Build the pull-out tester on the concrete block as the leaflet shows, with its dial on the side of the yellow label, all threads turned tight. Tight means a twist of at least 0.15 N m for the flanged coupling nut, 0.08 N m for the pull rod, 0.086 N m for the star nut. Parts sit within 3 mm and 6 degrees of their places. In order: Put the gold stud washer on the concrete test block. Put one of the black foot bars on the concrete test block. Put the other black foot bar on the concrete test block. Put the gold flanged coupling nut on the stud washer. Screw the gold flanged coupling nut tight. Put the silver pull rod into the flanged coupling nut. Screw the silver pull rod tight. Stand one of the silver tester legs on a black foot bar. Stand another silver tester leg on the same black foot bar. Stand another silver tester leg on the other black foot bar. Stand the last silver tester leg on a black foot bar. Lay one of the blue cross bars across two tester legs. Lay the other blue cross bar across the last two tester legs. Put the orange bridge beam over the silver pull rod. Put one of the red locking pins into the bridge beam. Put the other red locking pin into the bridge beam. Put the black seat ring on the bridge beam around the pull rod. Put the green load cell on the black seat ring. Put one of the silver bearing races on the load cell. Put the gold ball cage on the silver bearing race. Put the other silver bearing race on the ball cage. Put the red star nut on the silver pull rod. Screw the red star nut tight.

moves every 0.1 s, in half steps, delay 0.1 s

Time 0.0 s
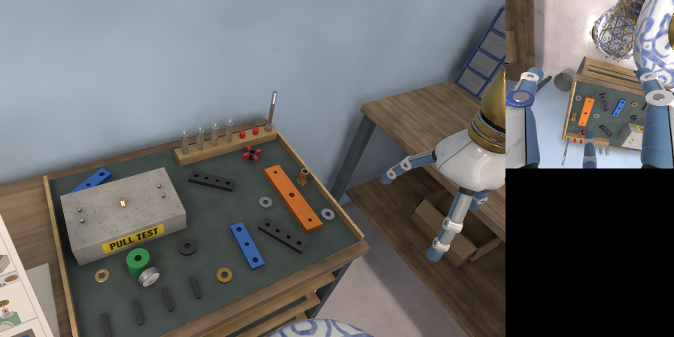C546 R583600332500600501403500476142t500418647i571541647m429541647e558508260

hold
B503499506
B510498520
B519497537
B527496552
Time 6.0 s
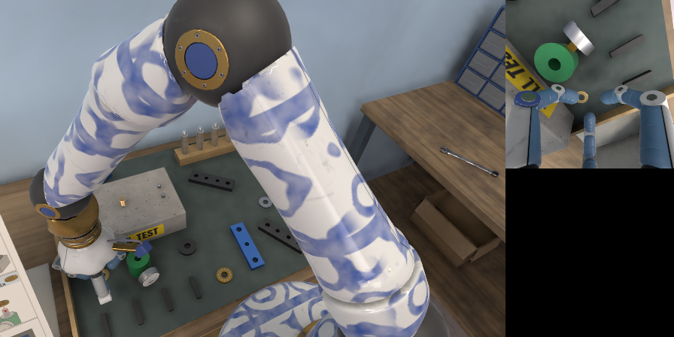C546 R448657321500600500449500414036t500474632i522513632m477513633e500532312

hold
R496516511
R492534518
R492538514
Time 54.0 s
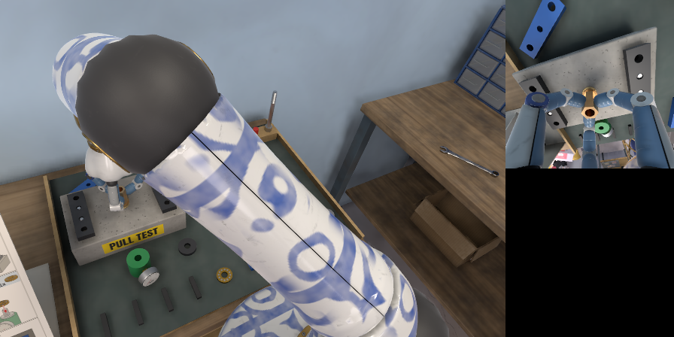C546 R450642357500600500588500452014t500485632i513508632m486507632e486539297

R501500503500524500500
hold
hold
R500500500500500500500
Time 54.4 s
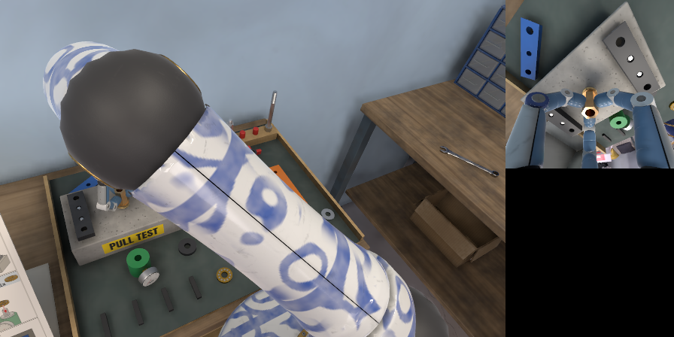C546 R450642357499600500577500436014t500485632i513508632m486507632e486540296

hold
hold
hold
R500500500500500500500
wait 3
R502500501500494500500t500505497i494494496m507497496
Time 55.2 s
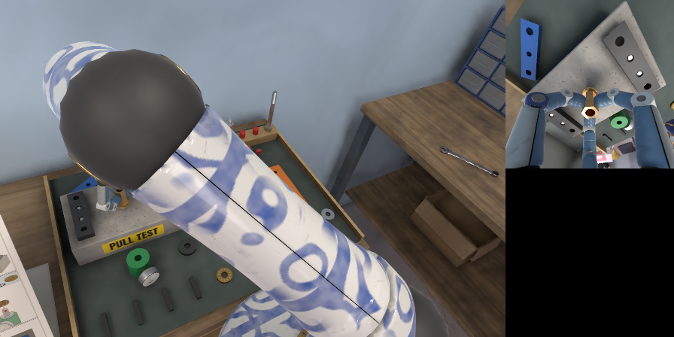C546 R450642357499600500576501435014t500485632i514508632m487507632e486540296

R501500503500486500500t500501499i498498499m502499499
R501500503500472500500t500499500i501500500m500501500
R501498503500456500500t500498500i501501500m499501500
R502500501500428500500t500498500i502501500m499501500
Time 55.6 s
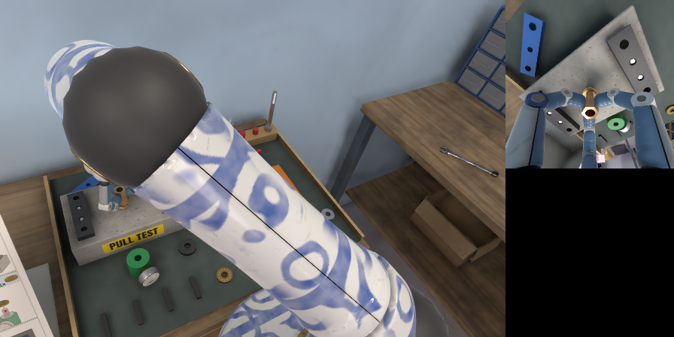C546 R450642358499600500583501444016t500485632i514508632m485508633e486539297

R502500501500404500500t500497500i502501500m499501500
R500500500500394500500t500495500i504502500m497503499
R500500500500394500500t500495500m497503499
R500498500500392500500t500497500
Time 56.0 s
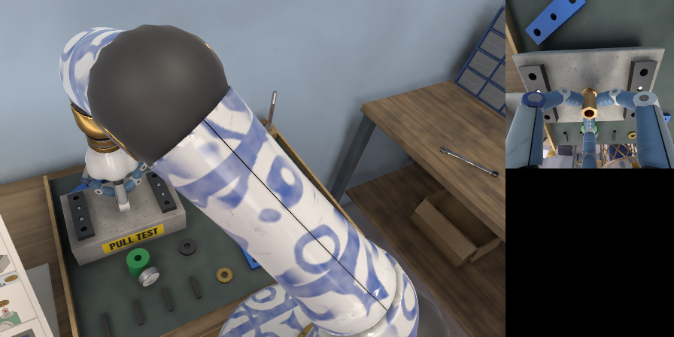C546 R450642358500600501599500514024t500480632i517510632m482510633e491536302

R500498500500392500500
R500500500498392499500
R500500500498392499500
R500498500499392502500
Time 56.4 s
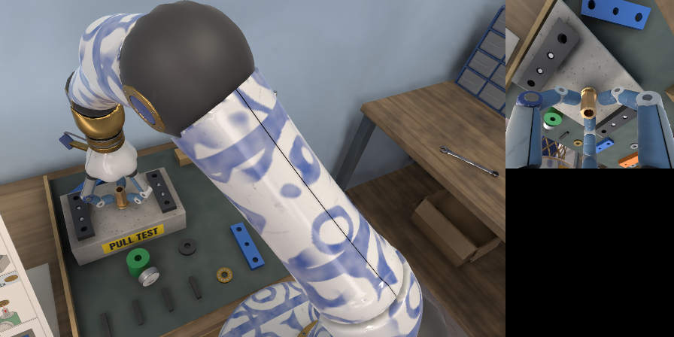C546 R450642358500600501567500574028t500478632i519511633m481511632e494535306

R501498498499392502500
R500500500500392500500
R500500500498394499500
R500500500498394499500
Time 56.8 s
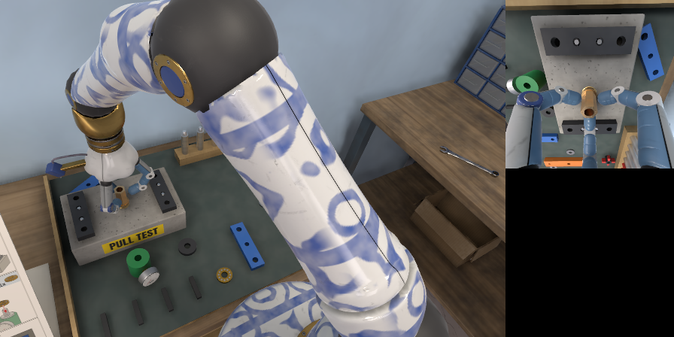C546 R450642358500600501483499599028t500478632i519511633m480511632e499533313

R502500501499392502500
R500500500499392502500
R500498500500392500500
R500500500500392500500
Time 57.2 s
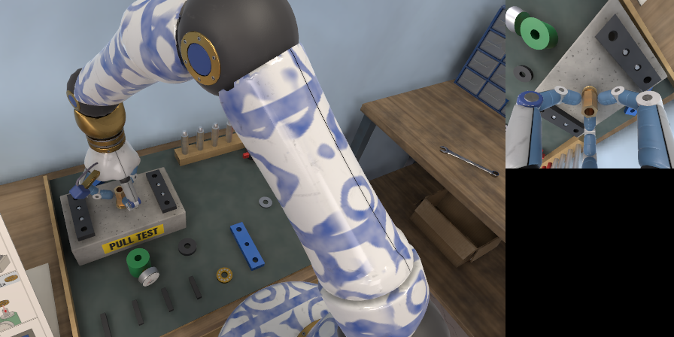C546 R450642358499600500418499557028t500478632i519511633m480511632e503533318

R500500500500392500500
R500500500498392499500
R501500498498394499500
R500500500500394500500
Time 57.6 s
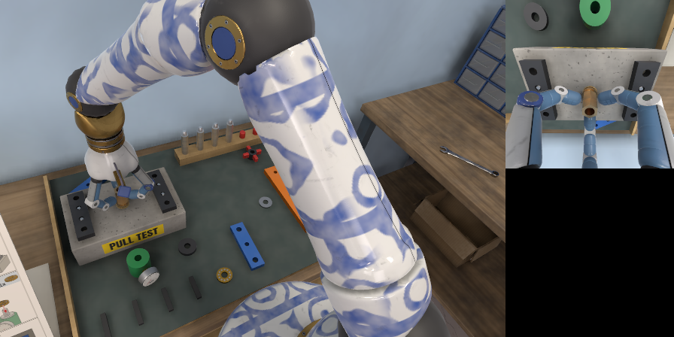C546 R450642358500600500400500491028t500478632i519511633m480511632e506533322

R500498500500392500500e515502518
R500498500500392500500
R500500500499392502500
R500500500499392502500
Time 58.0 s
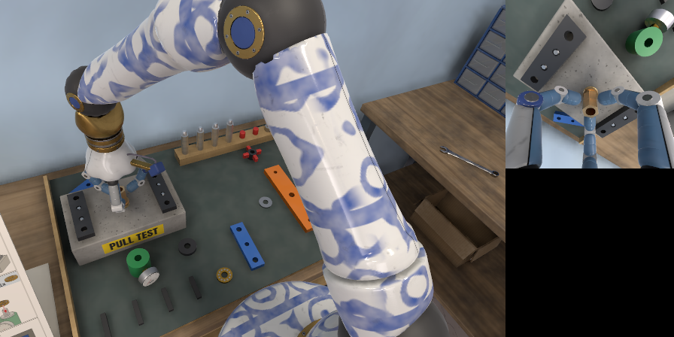C546 R450642358500600500437500423028t500478632i519511633m480511632e510534327

R500500500500400500500
R500500500500438500500
R500500500500476500500
hold
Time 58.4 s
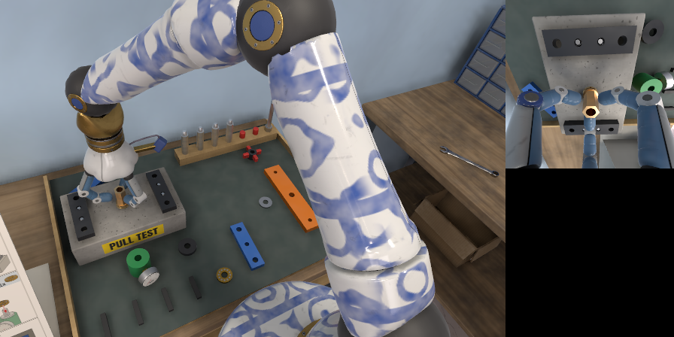C546 R450642358500600500499500400028t500478632i519511633m480511632e513536331

hold
R500498500500504500500t500503500i498499500m502499500
R500498500500506500500t500506500i496498500m504498500
R500500500500510500500m504498500
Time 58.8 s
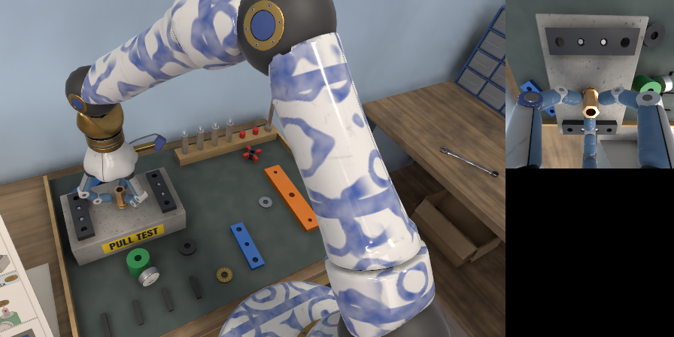C546 R450642358500600500499500400026t500479632i518510633m481511632e513536331

R500500500500516500500t500504500i496498500m504497500
R500500500500530500500t500503500i496497500m504497500
R500500500500550500500t500503500i500500499m504497500
R500500500500576500500t500499500i499500499m501500500
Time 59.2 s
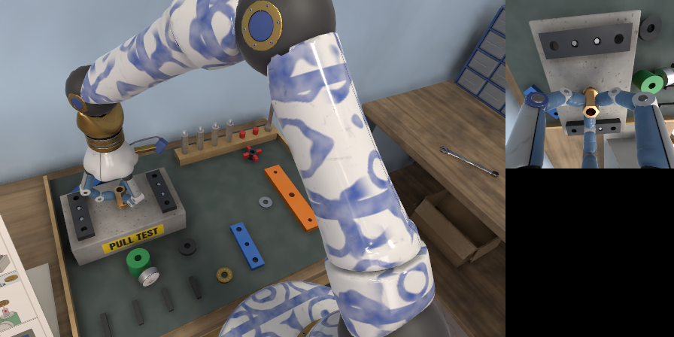C546 R450642358500600500481500402016t500485632i515508633m486508633e512535330

R500500500500596500500t500502498i494498496m504498497
R501500498500604500500t500505496i490495494m507495494
R500500500500606500500t500507495i487494492m510493492
R500500500501606498500i489494493m509494493
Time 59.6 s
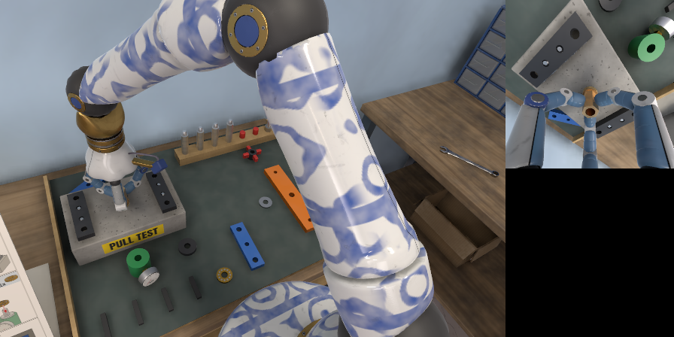C546 R450642358499600500422500437015t500485632i514508632m487507632e508534325

R500498500501606498500
R500498500500606500500
R499498502500606500500t500507496m510496494
R499498502500606500500
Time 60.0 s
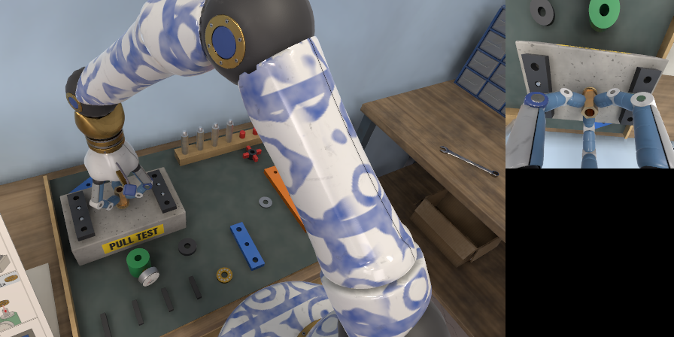C546 R450642358500600500401500510014t500485632i513508632m486506632e505533320

R500498500500606500500
R500500500501606498500
R500500500501606498500
R500500500502606501500
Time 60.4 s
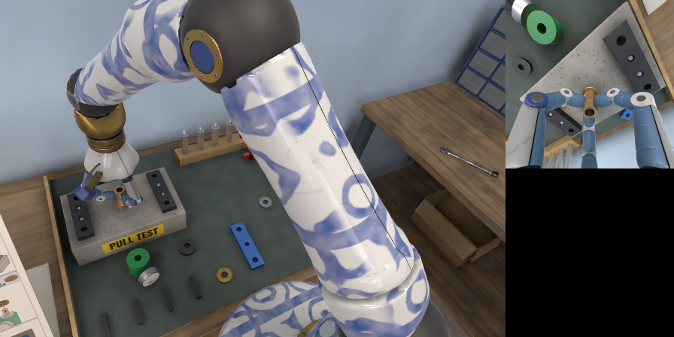C546 R450642358500600500437500577014t500485632i513508632m486506632e501533315

R499500502502608501500
R499500502500608500500
R499500502501606498500i492493494
R499500502501606498500
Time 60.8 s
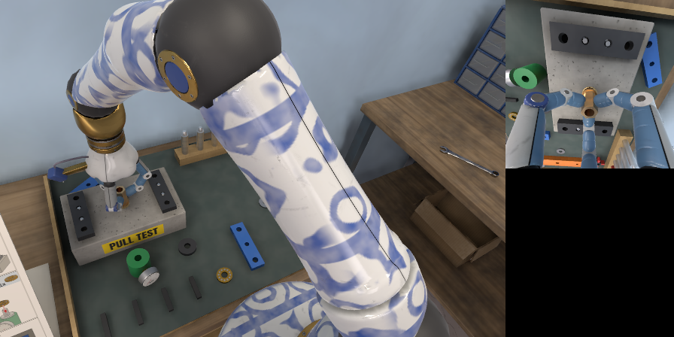C546 R450643358499600500511500599014t500485632i513508632m486506632e497534310

R499500502500606500500
R499500502500606500500
R499500502501606498500e475512470
R499500502501606498500
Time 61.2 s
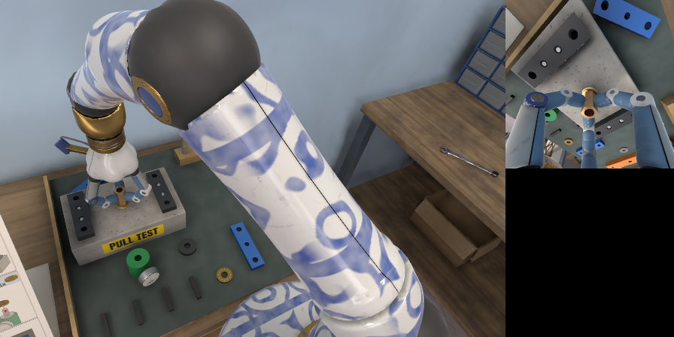C546 R450643358500600500578501563014t500485632i513507632m486506632e492535305

R501500503502606501500
R501500503502606501500
R501500503501606498500
R501500503499606497500
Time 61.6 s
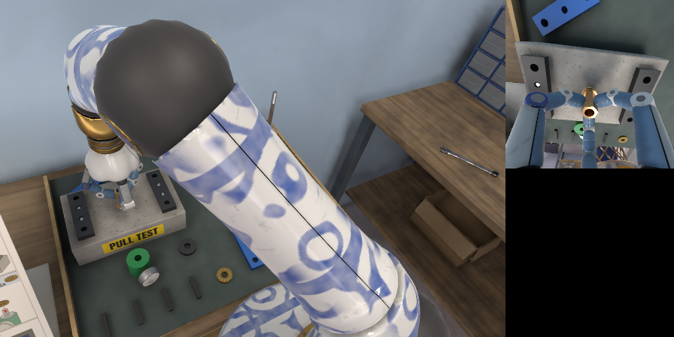C546 R450643357499600500599501490014t500485632i513508632m486507632e488538299

R501500503501600498500
R501500503500564500500
hold
hold
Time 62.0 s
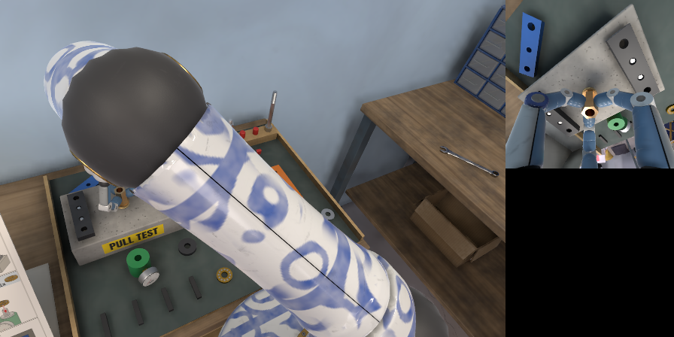C546 R450643357499600500578501437014t500485632i513508632m486507632e486540297

hold
R500500500500500500500
Rt500507495i493492494m511496492
hold
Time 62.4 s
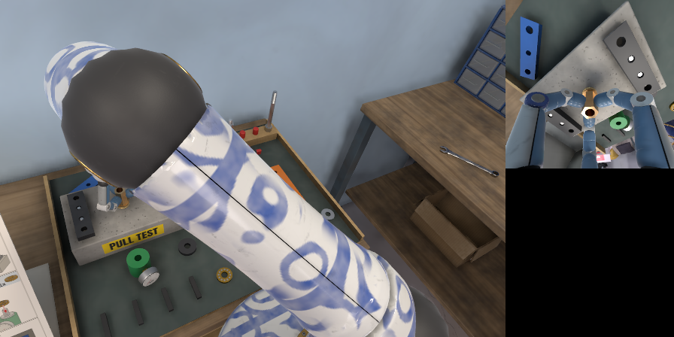C546 R450643357499600500577501436014t500485632i514508632m487507632e486540296

hold
R501500503500494500500t500504498i495495497m507497496
R503498504500488500500t500501500i499499500m501499500
R503498504500474500500t500499500i500501500m499500500
R501500503500456500500t500498500i501501500m499501500
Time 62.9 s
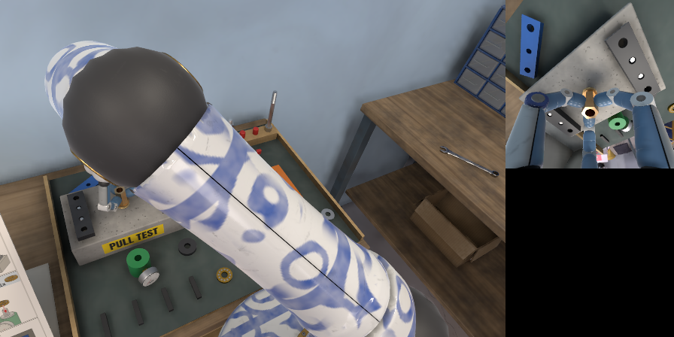C546 R450643357499600500580501440015t500485632i514507633m486507632e486539297

R502500501500430500500t500498499i502501499m499501499
R502500501500406500500t500497500i503501500m499502500
R500500500500394500500t500496500i504502500m497503499
R500500500500392500500t500496500m497504499
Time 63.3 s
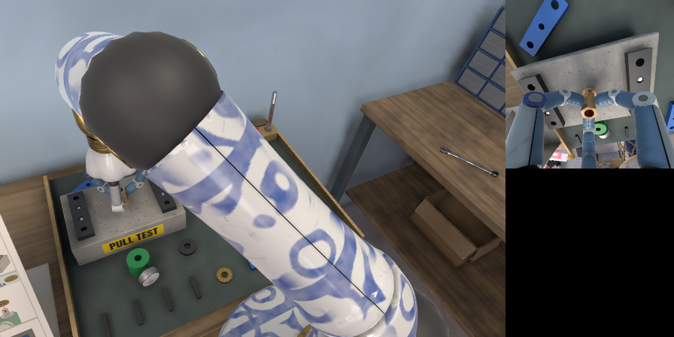C546 R450643358500600500600500494021t500481632i516509632m483509633e490537301

R501498498500392500500t500497501
R500498500500392500500i501501500m499501501
R500500500498392499500m500500501
R500500500497392501500
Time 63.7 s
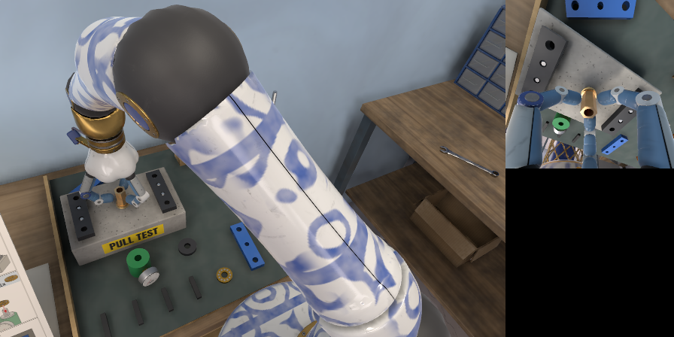C546 R450643358500600501574499568028t500478633i519511633m480512632e494535306

R500498500499392502500
R500498500499392502500
R500500500500392500500
R500500500500392500500
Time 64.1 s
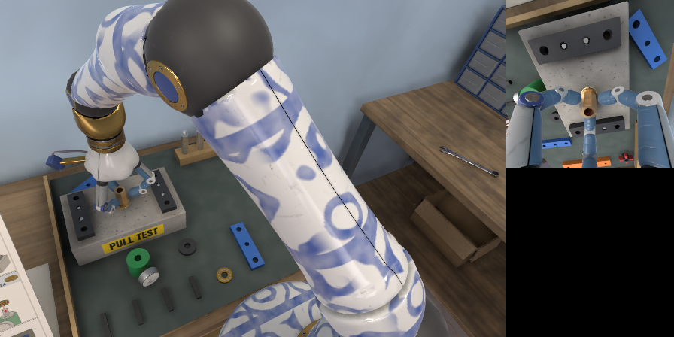C546 R450643358499600500503500600028t500478633i519511633m480511633e498533312

R500500500498392499500
R500500500498394499500
R500500500500394500500
R500498500499392502500
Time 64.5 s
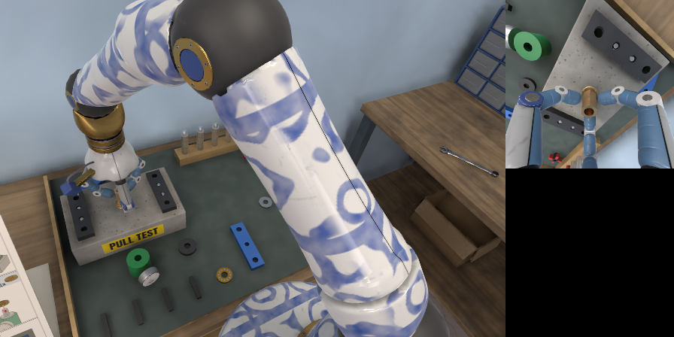C546 R450643358500600500431500572028t500478633i519511633m480511633e502533317

R500498500499392502500
R500500500500392500500
R501500498500392500500
R501500498498392499500
